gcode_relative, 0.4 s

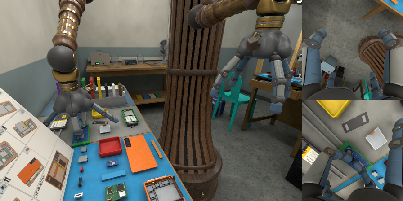R 531 -575 20, -8 1 -100, 92 39 -7, 12, tips 0 -15 162, 143 0 161, 0 16 162, -142 0 161. L 587 16 214, 0 0 -100, 0 -100 0, 195, tips 0 110 179, 110 0 179, 0 -110 179, -110 0 179. Base. Camera 1037 -287 362, -93 -1 -37, -2 100 2

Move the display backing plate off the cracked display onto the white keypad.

T1 G91 G1 X0.1 Y0.0 Z2.6 A0.0 B0.0 C0.0 S11.9
T1 M100 (ring) -1.6 0.0 -1.8
